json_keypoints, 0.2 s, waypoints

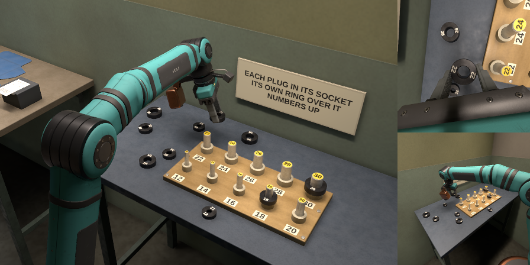R 830 12 88, 11 -29 -95, -94 -33 0, 50. Camera -194 -516 830, 71 41 -58, 50 -86 0
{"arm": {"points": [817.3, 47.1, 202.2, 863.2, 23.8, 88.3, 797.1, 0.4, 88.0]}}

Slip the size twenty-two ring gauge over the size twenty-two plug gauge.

{"arm": {"points": [758.3, 38.4, 221.3, 803.4, 17.4, 107.4, 743.9, -8.7, 107.2]}}
